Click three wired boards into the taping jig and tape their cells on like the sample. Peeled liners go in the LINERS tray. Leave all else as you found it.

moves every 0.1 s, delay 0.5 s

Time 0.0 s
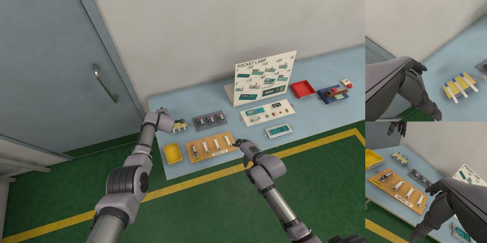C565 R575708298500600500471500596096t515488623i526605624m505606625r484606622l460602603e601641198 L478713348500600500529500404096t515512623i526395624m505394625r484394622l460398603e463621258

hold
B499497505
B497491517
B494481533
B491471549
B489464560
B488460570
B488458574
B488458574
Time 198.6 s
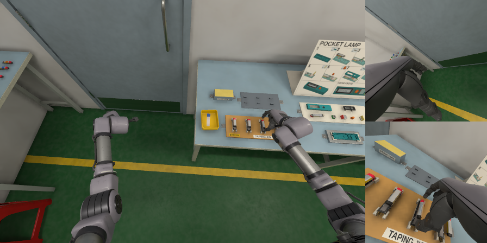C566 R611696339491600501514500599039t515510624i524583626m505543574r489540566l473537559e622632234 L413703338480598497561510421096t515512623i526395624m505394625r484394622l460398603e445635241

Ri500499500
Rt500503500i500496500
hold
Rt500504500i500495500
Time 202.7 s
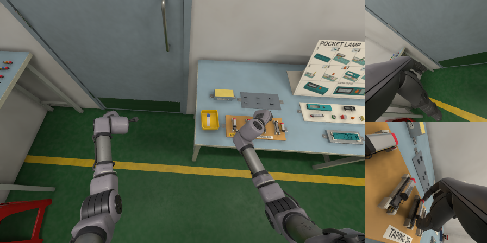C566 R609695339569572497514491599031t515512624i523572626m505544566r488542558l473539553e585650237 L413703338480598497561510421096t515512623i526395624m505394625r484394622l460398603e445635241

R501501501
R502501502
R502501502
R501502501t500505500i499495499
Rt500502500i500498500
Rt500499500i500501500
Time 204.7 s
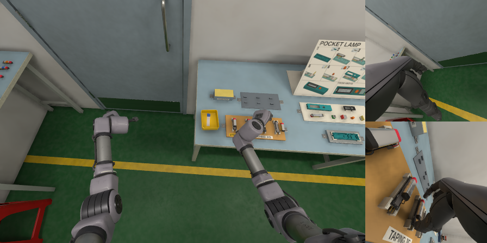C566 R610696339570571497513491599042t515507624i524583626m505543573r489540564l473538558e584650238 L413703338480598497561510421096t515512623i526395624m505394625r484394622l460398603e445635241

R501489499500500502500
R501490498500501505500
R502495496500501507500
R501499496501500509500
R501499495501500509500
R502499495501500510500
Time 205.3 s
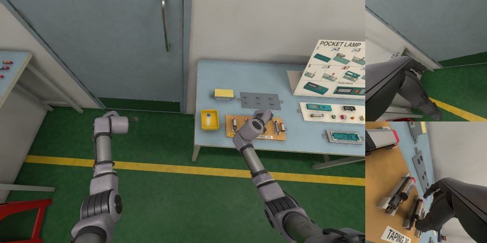C566 R609694339570571497513491599039t515509624i524583626m505543574r489540566l473538559e584650238 L413703338480598497561510421096t515512623i526395624m505394625r484394622l460398603e445635241

R501499495500500510500
R502499495500500509500
R501499496500500509500
R502499496501500509500
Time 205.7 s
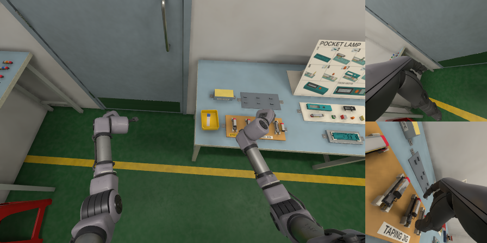C566 R610693338562578497515492599039t515509624i524583626m505543574r489540566l473538559e588650236 L413703338480598497561510421096t515512623i526395624m505394625r484394622l460398603e445635241

R501499495501500510500
R502499495501500510500
R502500495500500510500
R502499496500500510500
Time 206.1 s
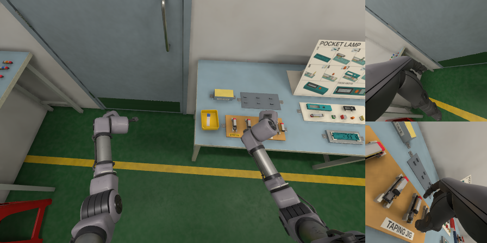C566 R610692336551586497516494599039t515509624i524583626m505543574r489540566l473538559e594648233 L413703338480598497561510421096t515512623i526395624m505394625r484394622l460398603e445635241

R502500495500500510500
R501499495501501509500
R501500495501501509500
R502500496501500509500
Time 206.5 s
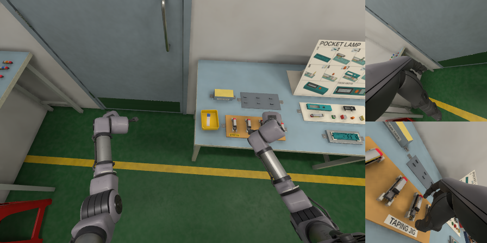C566 R610692334539592498516495598039t515509624i524583626m505543574r489540566l473538559e601646231 L413703338480598497561510421096t515512623i526395624m505394625r484394622l460398603e445635241

R502500495500500510500
R502499495500500510500
R501500496500500509500
R501503497501500506500
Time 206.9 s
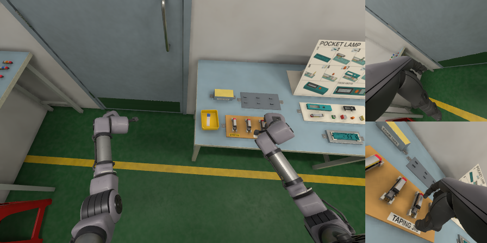C566 R610692332526596499518496598039t515509624i524583626m505543574r489540566l473538559e609642229 L413703338480598497561510421096t515512623i526395624m505394625r484394622l460398603e445635241

R500506498501500503500
R500509499
R500509500
Ri500501500
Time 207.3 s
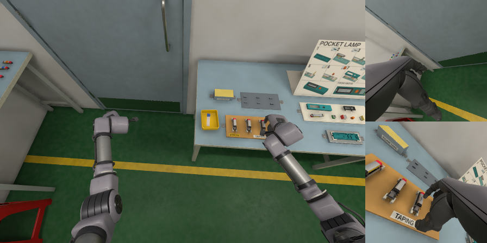C566 R610692330513599499518499598039t515509624i524583626m505543574r489540566l473538559e617636227 L413703338480598497561510421096t515512623i526395624m505394625r484394622l460398603e445635241

Ri500503500
Ri501504500
Ri501505500
hold
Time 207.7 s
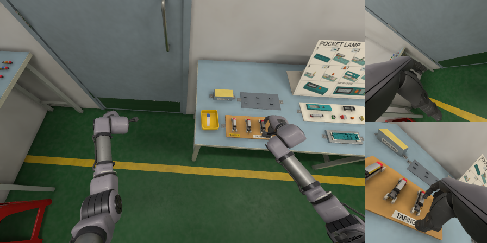C566 R610694330509600501518498598038t515509624i524581626m505543574r489540566l473538559e620634226 L413703338480598497561510421096t515512623i526395624m505394625r484394622l460398603e445635241

hold
R501500497497500501500i501506501
R503493498497500503500
R511492502499500507500
R519494505500500512500i500499500
R527498506500500516500i500497500
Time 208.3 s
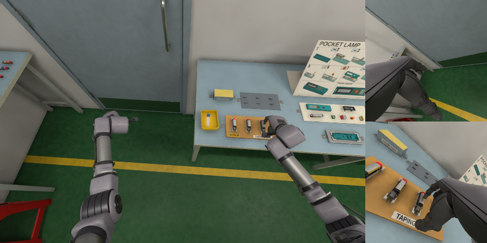C566 R610694330509600502518497598037t515510625i524581625m505543574r489540566l473538559e619635226 L413703338480598497561510421096t515512623i526395624m505394625r484394622l460398603e444635241

R530500507501500519500
R530500507501500520500i500498500
R530500507501500519500
R527500506501500518500
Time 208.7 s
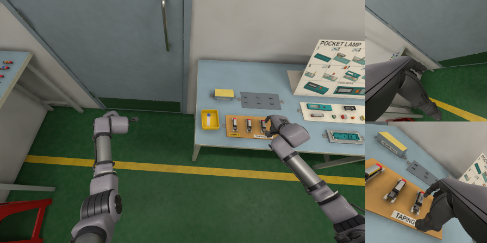C566 R612692330504600500518499598040t515510625i524587626m505543574r489540566l473538559e625630227 L413703338480598497561510421096t515512623i526395624m505394625r484394622l460398603e445635241

R525501506501501516500
R523503505501501514500
R523506506501501513500
R519508506501500511500
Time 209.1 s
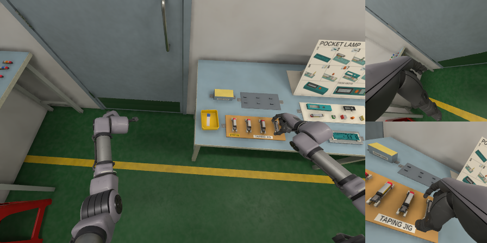C566 R622692333479598501517503598039t515509624i524584626m505543574r489540566l473538559e637614232 L413703338480598497561510421096t515512623i526395624m505394625r484394622l460398603e445635241

R513510504
R507509502500499502500
R503506500
hold
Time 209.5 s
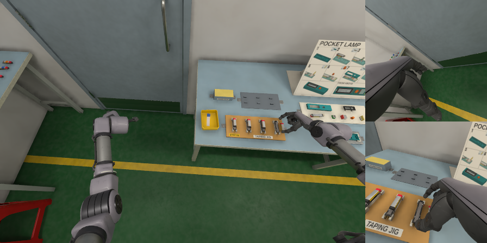C566 R632692335457590502517506598039t515509624i524583626m505543574r489540566l473538559e640608239 L413703338480598497561510421096t515512623i526395624m505394625r484394622l460398603e445635241

hold
hold
hold
R501505498500501500500
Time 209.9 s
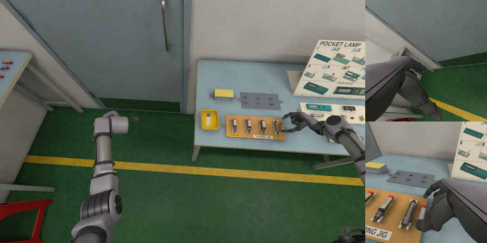C566 R638695337448586503516507598039t515509624i524583626m505543574r489540566l473538559e635613246 L413703338480598497561510421096t515512623i526395624m505394625r484394622l460398603e445635241

R502510496
R502513496500501500500
R501511498
hold
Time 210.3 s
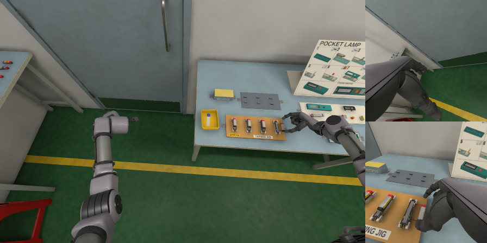C566 R638696337449586503516507598039t515509624i524583626m505543574r489540566l473538559e635613246 L413703338480598497561510421096t515512623i526395624m505394625r484394622l460398603e445635241

R500502500
hold
Rt500501500i500497500
Rt500503500i500495500
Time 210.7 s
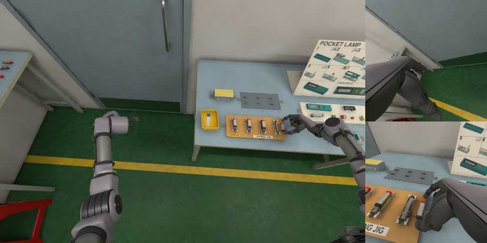C566 R639700336448586503517507598039t515509624i524583626m505543574r489540566l473538559e634615247 L413703338480598497561510421096t515512623i526395624m505394625r484394622l460398603e445635241

hold
Rt500503500i500495500
Rt500503500i500495500
Ri500495500
Rt500503500i500495500
Rt500504500i500494500
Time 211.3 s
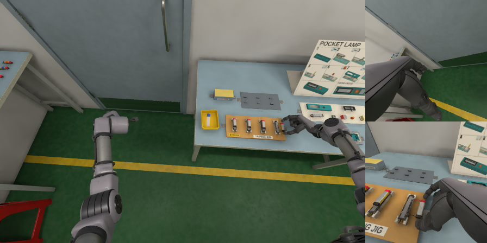C566 R639701336449586504517506598036t515511624i524581626m505543574r489540566l473538559e633616247 L413703338480598497561510421096t515512623i526395624m505394625r484394622l460398603e445635241

Rt500502500i500497500
Rt500505500i500494499m500500498r500500498l500500498
Rm500500497r500500497
Rt500507499i499493499m500500497l500500497
Rm500500497r500500497
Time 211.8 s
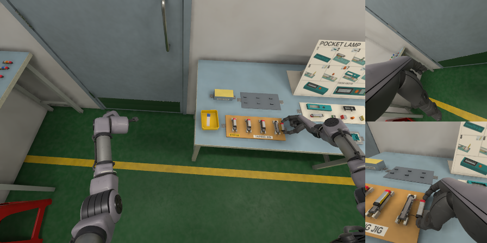C566 R639701336449586504517506598031t515514625i523576626m505543574r489540566l473538559e633616247 L413703338480598497561510421096t515512623i526395624m505394625r484394622l460398603e445635241

Rm500500497r500500497l500500498
Rm500500497l500501498
R500499500500500498500
R499496500500500496500m500501498r500501498l500501498
R497493500499499493500
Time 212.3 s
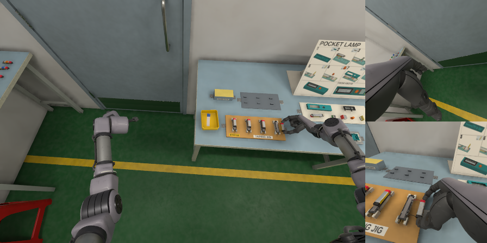C566 R639701336449586503517506598030t515514625i523575626m505543571r489540563l473538557e633616247 L413703338480598497561510421096t515512623i526395624m505394625r484394622l460398603e445635241

R496491501499499491500
R495492501499499488500
R493495501499499486500
R491496501499500484500
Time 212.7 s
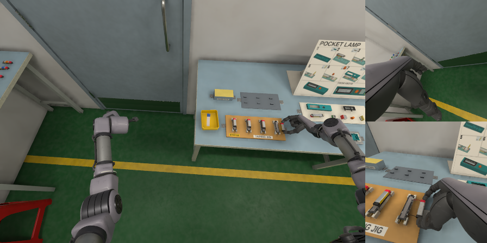C566 R639700336450587503518506598030t515515624i523575626m505544568r489540560l473538555e633616247 L413703338480598497561510421096t515512623i526395624m505394625r484394622l460398603e445635241

R490496502499500481500
R490495502500500480500
R491496502499500480500t502506500r500501500
R492496502499500480500
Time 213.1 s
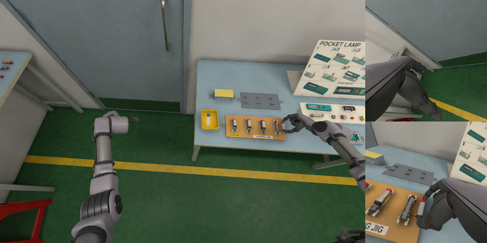C566 R638697336463593501517505598030t514515624i523575626m505545567r488541559l473539553e636613242 L413703338480598497561510421096t515512623i526395624m505394625r484394622l460398603e445635241

R492496502499500480500
R491497501499500479500
R491498501499500479500
R491500501499500480500
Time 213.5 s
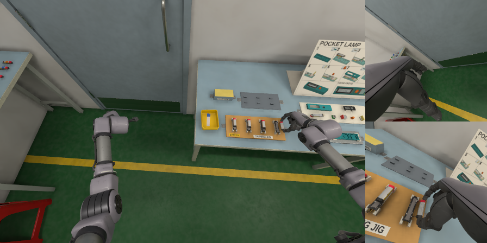C566 R635696337488599500518502598030t514515624i523575626m505545567r488541559l473539553e635617236 L413703338480598497561510421096t515512623i526395624m505394625r484394622l460398603e445635241

R492501502499500480500
R492503501498500480500
R493503501498500482500
R493503501499500484500
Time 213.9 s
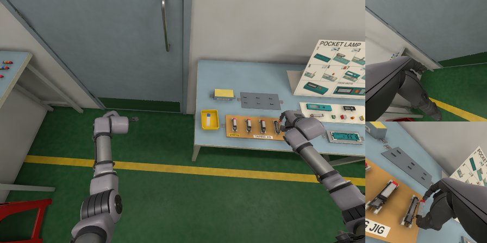C566 R633694337517599499518498598030t515515625i523575626m505545567r488542559l473539553e628626234 L413703338480598497561510421096t515512623i526395624m505394625r484394622l460398603e445635241

R495503500499500486500
R494504500499500488500
R495504500499500488500
R495504500499500488500
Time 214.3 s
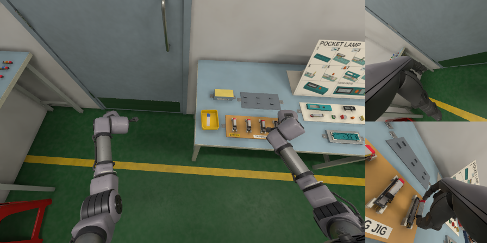C566 R630695338543590497517495598030t515515625i523575626m505545567r488542559l473539553e615637235 L413703338480598497561510421096t515512623i526395624m505394625r484394622l460398603e445635241

R495504500499500488500
R495503500499500488500
R496503500499500488500
R496504500499500488500
